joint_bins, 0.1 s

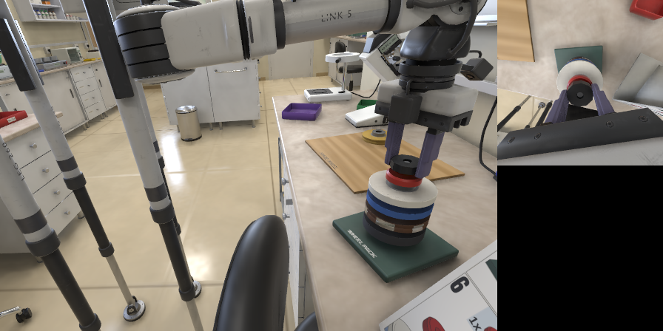R joints 103 95 -87 86 94 -94 156, 524 -497 928, 0 0 -100, 13 -99 0, 43. Torso joints 613. Base. Camera 176 -765 1140, 26 84 -47, 94 -34 -8

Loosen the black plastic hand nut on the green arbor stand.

128 126 130 128 126 127 99 77 128 128 128 128
